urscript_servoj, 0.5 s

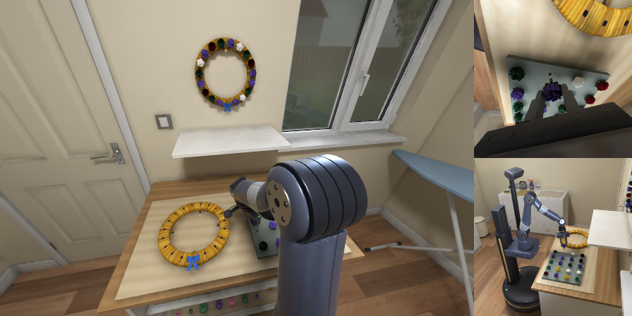R joints -8 22 102 -24 51 82, 468 -16 123, 17 -30 -94, 86 50 0, 35. Torso joints 420. Base. Head -10 30. Camera 30 137 691, 85 -15 -50, -17 -98 0
servoj([-0.1342, 0.3853, 1.7724, -0.4205, 0.8883, 1.4290])
rq_move(175)
set_torso([0.420])
set_base([0.000, 0.000, 0.0000])
set_head([-0.1750, 0.5238])

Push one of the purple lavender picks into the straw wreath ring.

servoj([-0.4496, 0.3613, 1.7473, -0.3983, 1.0435, 1.6955])
rq_move(195)
set_base([0.000, 0.000, -0.0002])
